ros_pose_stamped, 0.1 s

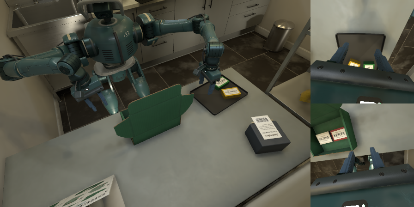R 454 -206 982, 17 17 -97, -2 -98 -18, 41. L 541 291 919, 0 0 -100, -99 10 0, 70. Base. Camera 999 -190 1542, -59 26 -76, 46 89 -5
right_pose: {position: {x: 0.4542, y: -0.2057, z: 0.9818}, orientation: {x: -0.992, y: 0.016, z: -0.086, w: 0.088}}
right_gripper: {position: 0.0413}
left_pose: {position: {x: 0.5414, y: 0.2913, z: 0.9191}, orientation: {x: 0.671, y: -0.742, z: 0.002, w: 0.000}}
left_gripper: {position: 0.0699}
base: {forward: 0.0000, left: 0.0000, turn_left: 0.000}

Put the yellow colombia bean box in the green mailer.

right_pose: {position: {x: 0.4542, y: -0.2056, z: 0.9819}, orientation: {x: -0.992, y: 0.016, z: -0.086, w: 0.087}}
left_pose: {position: {x: 0.5562, y: 0.3640, z: 0.9110}, orientation: {x: 0.635, y: -0.772, z: 0.003, w: -0.002}}
